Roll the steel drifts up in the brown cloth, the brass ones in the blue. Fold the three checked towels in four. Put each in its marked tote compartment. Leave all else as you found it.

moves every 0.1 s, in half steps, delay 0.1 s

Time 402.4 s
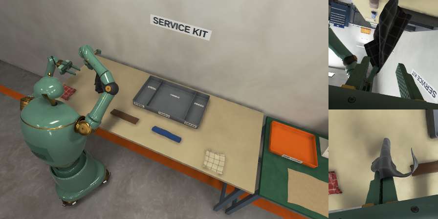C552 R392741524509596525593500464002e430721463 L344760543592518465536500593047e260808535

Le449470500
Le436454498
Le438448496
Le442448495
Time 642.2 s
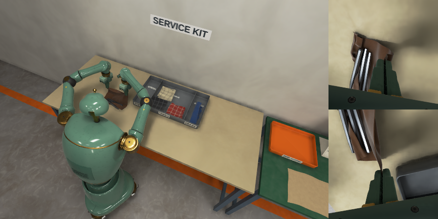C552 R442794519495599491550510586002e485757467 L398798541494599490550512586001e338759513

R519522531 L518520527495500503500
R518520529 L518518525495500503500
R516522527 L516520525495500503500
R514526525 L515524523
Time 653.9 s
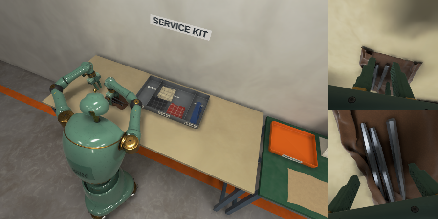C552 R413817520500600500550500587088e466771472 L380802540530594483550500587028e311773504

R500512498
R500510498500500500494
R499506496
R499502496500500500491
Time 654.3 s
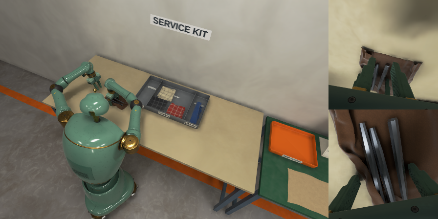C552 R413820520501600500550500587082e466772472 L380802540530594483550500587028e311773504

R497498493
R497498493500500500494
R497498493
R497498493500500500495
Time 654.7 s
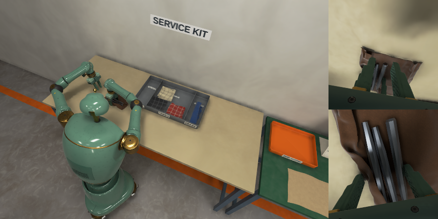C552 R412820519501600500550500587071e466773472 L380802540530594483550500587028e311773504

R497498493
R497496493500500502503
R499488496
R502478498500500500506
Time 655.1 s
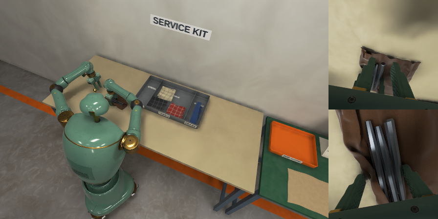C552 R412819518500600500550500587066e467772472 L380802540530594483550500587028e311773504

R504472499
R509472495500500500495 L501500496500500502505
R523478481 L505510481505500509500
R538484464500500500490 L510520463510500516503
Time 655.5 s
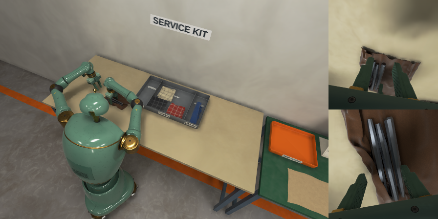C552 R413814517500600500550500587061e468769472 L380802539529594483550500587033e311773505

R546486455 L511524455511500518500
R548488453500500500489 L511524455511500520503
R548488453 L511526457511500520500
R545488457 L511524459511500518500
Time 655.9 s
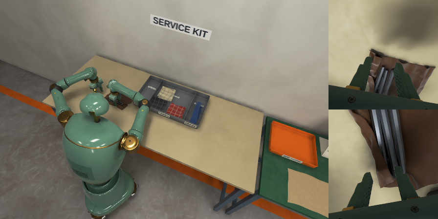C552 R423811508500600501550499587040e482767470 L382808530515598491550500587039e311772504

R527492472 L506512473506500511500
L502502490
hold
hold
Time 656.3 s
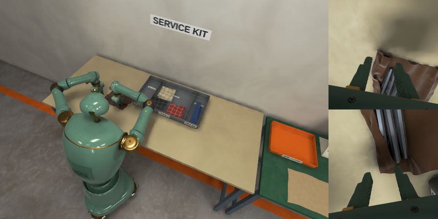C552 R428810503500600501550500587040e490765467 L384811525508600495550500587039e312772505

R503508494496500501493 L500510486499500506493
R505516493493500503486 L500522476498500512486
R507520493491500505500 L500526474498502516500
R505518493491500505500 L500524474498502514500
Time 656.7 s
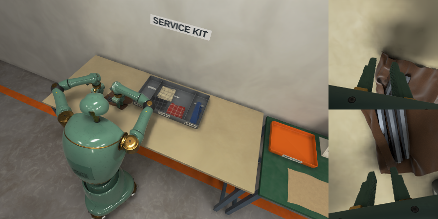C552 R428812502498600497550503587026e490767467 L384814522502600494550504587025e313772506

R503516496 L499518482499500508500
R500512498 L499514494
R500512498 L500512498
R500512498 L500510500
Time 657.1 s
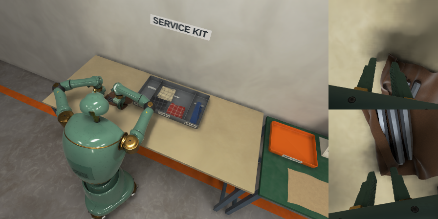C552 R429816502497600494550507587026e491770467 L383818519497600493550507586025e315772507

R500512500 L500510500
R500512500 L500510498
R500512498 L500510498
R499510496 L500510498
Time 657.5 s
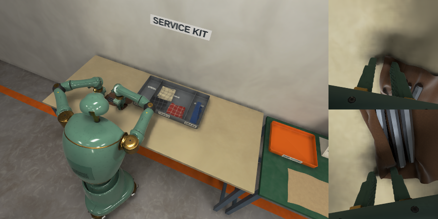C552 R429819502497600494550507587026e491773468 L384821519497600493550507586025e315774507

R495506491 L499506496
R492504489 L497506495
R492502485 L497506493
R491500482 L495506493
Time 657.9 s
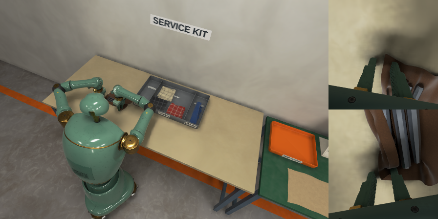C552 R428820500497600494550507587026e492774468 L383821519497600494550506586026e315774507

R491500482 L495506493
R490502484 L495506493
R490502484 L495506493
R491502482 L495506493
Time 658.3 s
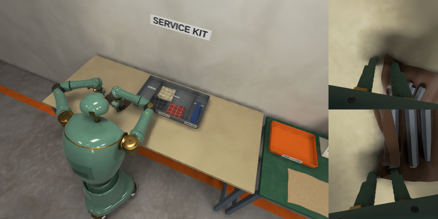C552 R426820496497600494550506587026e492773467 L383821518498600494550506586026e314774506

R491502482 L494506489
R491502482 L492506487
R491502482 L490506484
R491502482 L490506484
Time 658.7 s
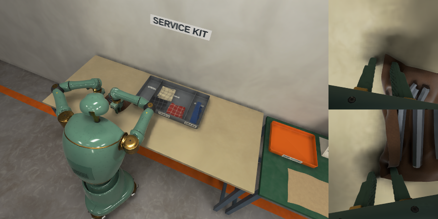C552 R424820493497600495550506587026e491773468 L382821516498600495550506586026e313774506

R490502484 L490506484
R490502484 L490506484
R491502482 L490506484
R491502482 L490506484
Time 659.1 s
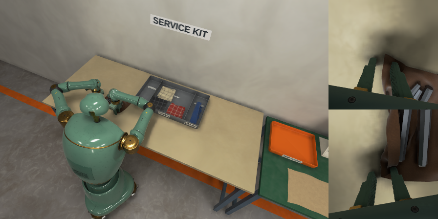C552 R422820490497600495550506587026e491772468 L380821514498600495550506586026e311774504

R491502482 L490506484
R490500484 L492504487
R494488489502500498500 L494490489502500500500
R498476498507500497500 L499476496505500497500
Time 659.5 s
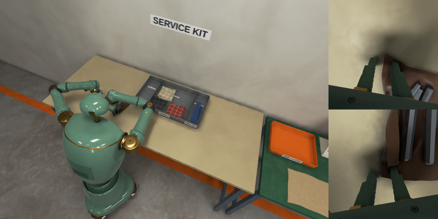C552 R420820487497600495550506587026e490772468 L379821511498600495550506586026e309774503

R506476515507500495500 L508476513507500495500
R513488530507500495500 L516488525507500497500
R510498524 L513498520504500499500
hold
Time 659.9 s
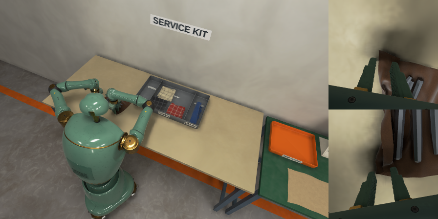C552 R422816491500600500550500587026e490768468 L381817514500600499550500587025e309772503

R500498498
R500498498
R500498502500502500518 L500500500498500498500
R490494515502508502500 L501498504495506493500
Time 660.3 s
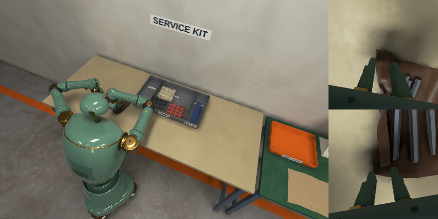C552 R422816491500600500550500587027e490768468 L381817515501600500550500586025e310772504

R480490527505512505522 L500494510490512486500
R476488535505514507500 L498492512487516482500
R476488535505516507517 L498494510487516480500
R478486535505516507500 L500494510487516480500
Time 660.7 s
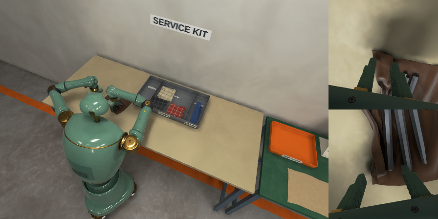C552 R418814497496600502558500582077e487768469 L381816517511599491558501581025e307775502

R479488533505514505510 L501494508487514482500
R485500534505508505500 L497494504490508486500
R489510533505502505509 L496496499493502491500
R493514531503500505500 L494496497495500493500
